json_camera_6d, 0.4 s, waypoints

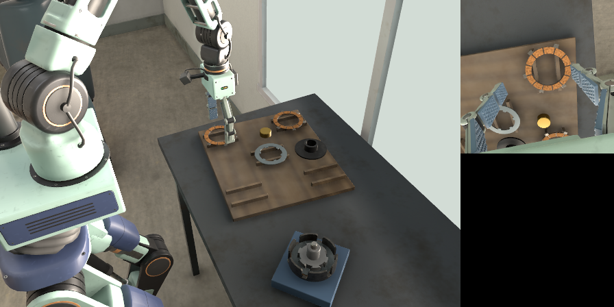R -25 -75 1206, 5 77 64, -39 -58 72, 113. Base. Camera 800, -5 -76 -65
{"arm": {"position": [-0.025, -0.075, 1.206], "rotation": [-0.922, 0.283, -0.266, -0.385, -0.579, 0.719], "gripper": 0.113}, "base": [0.000, 0.000, 0.000]}

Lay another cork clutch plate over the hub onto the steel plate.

{"arm": {"position": [-0.033, -0.072, 1.233], "rotation": [-0.921, 0.286, -0.267, -0.388, -0.583, 0.714], "gripper": 0.113}, "base": [0.000, 0.000, 0.000]}
